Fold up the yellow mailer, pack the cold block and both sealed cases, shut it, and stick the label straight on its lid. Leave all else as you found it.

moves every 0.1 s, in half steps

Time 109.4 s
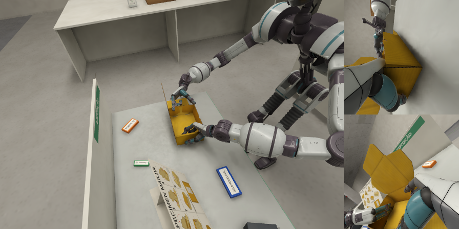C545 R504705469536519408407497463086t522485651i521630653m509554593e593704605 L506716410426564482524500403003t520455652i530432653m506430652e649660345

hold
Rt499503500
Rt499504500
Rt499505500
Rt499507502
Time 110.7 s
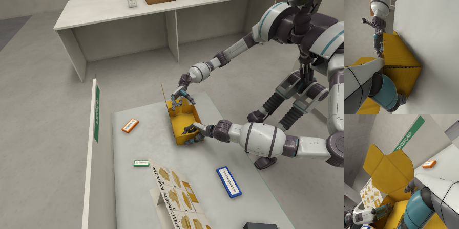C545 R504705469536519409407498463082t522489651i521630653m509554593e593704605 L505716410426565482524500403003t520455652i530432653m506430652e649660345

Rt499504501
hold
hold
L498500501500502500500
L489506500500508504500t502478492i500510496m500505498
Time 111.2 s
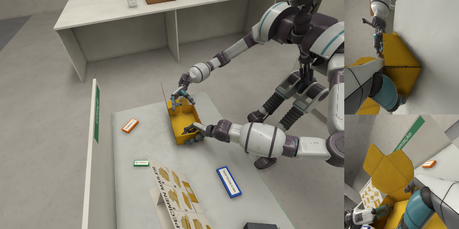C545 R504705469536519409407497463082t522489652i521630653m509554593e593704605 L505716410426565482524500403003t520455652i530432653m506430652e649660345

L481512497497514508500t501483494i500507497m500503499
L486520497496512510500t501486495i500505498m500502499
L494528496497506514500t500488496i500504499m500501500
L498536496498502516500t502489497i499503499m500501500
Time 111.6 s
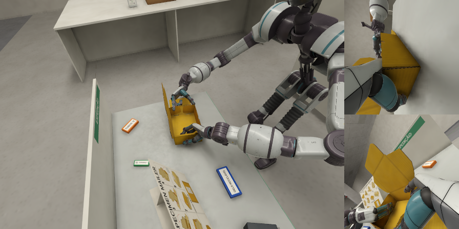C545 R504704469535519408407497463079t521492652i521630653m509554593e593704605 L503717411423562486518500402005t520455652i530431653m506429653e647659346

L500542494496502517500t502491497m499500500
Rt500496500 L498544496497502519500t502492498i499503499
Rt500494499 L500542496i500503499
Ri500499500 L500542496t502493498
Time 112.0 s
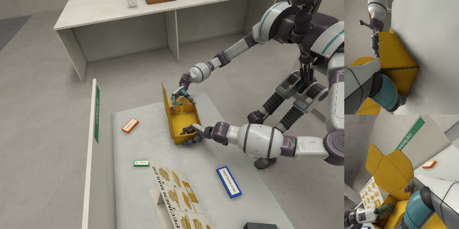C545 R505704470535519408407497464082t521489652i522630653m509554593e594704605 L503718410423562484519499402006t520455652i529429653m505428653e647660346

Li500503499m501501500
hold
Lt502494499
Rt500499500i499502499m500500501 Li500503499
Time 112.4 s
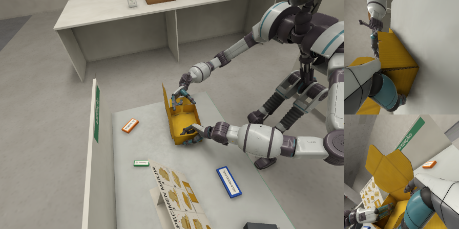C545 R505704469535519408407497464083t521487651i522628653m509554593e594704605 L503718410423562484519498402006t520454652i529428653m506427654e647660346

hold
Lt502495498
hold
hold
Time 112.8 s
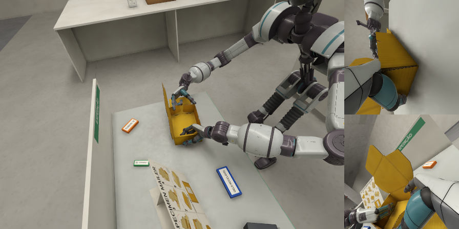C545 R505704470535519408407496464085t521486651i522629652m509554594e594704605 L503718410422561482518495402006t521454652i530427654m506427654e647660346

hold
Ri499499500m499500499
Ri499497501
Ri499496501
Ri499495501
Ri499494501
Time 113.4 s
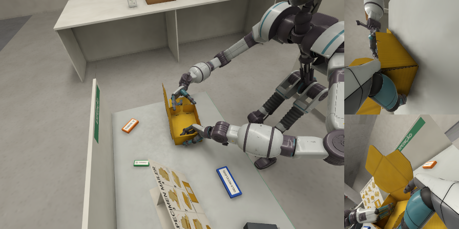C545 R505704469535519408407496464083t521486651i522625654m508554593e593704605 L503718409422561482518495402006t521454652i530427654m506427654e647660346

Ri499495501m501500500
Ri499495501 L501542502508504519500
Ri499494502
Ri499494502
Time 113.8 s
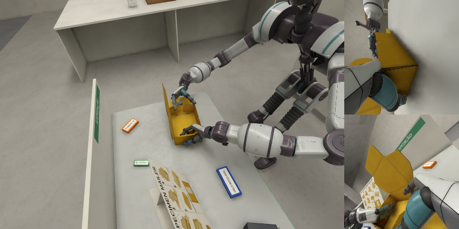C545 R505704469535519408407496464080t521486651i522620655m509554593e593704605 L503717409422560482518494402006t521454652i530427654m506427654e647660346

hold
Ri499497500
Ri499499500
Ri499501499
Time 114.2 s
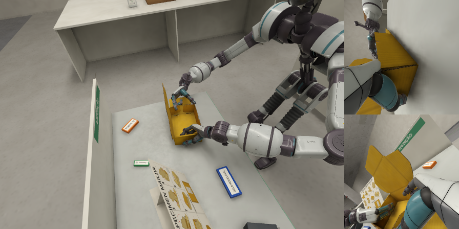C545 R505704470535519408407496464079t521486651i522617656m509554593e593704605 L503717409422560482517493402006t522454652i530427654m506427654e647660346

Ri499502499
Ri499502499
hold
Ri499500500
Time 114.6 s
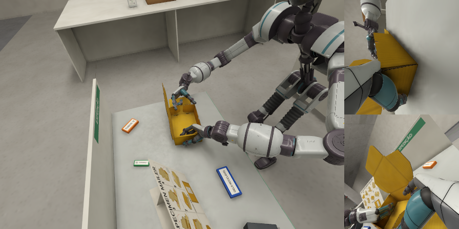C545 R505704470535519408407496464080t521486651i522618655m509554593e593704605 L502717409421559481517491402006t523454652i530427654m506427654e647660346

L503544503
Rm499500501
hold
hold
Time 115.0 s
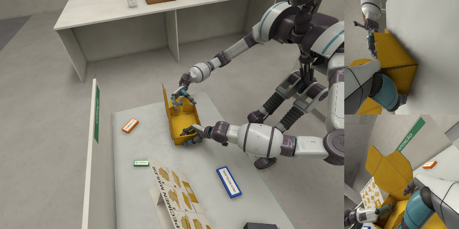C545 R505704469535519408407496463079t521486651i522618655m508554593e593704605 L502717409421559481517492402006t522454652i530427654m506427654e647660346

hold
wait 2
Rm501500500
Ri499500500
Ri500500501m501500499
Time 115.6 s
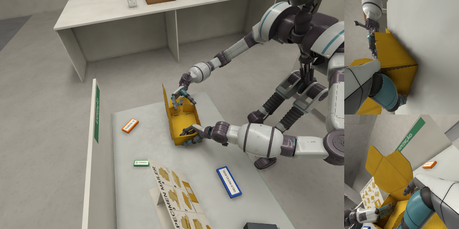C545 R505704469535519408407496464079t521486651i522618655m509554593e593704605 L502717409421559482518493402006t522454652i530427654m506427654e647660346

Ri500501500
hold
Ri500500499
Ri499506498
